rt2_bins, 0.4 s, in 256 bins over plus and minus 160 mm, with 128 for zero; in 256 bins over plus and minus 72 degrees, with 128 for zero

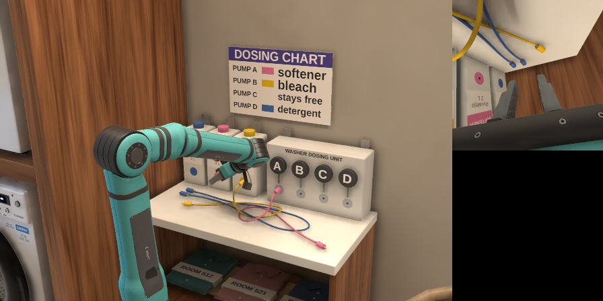R 533 139 123, 1 79 -62, -100 0 -1, 32. Camera -843 -1021 859, 74 59 -33, 62 -78 -3

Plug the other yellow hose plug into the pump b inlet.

0 119 158 105 127 128 152 182
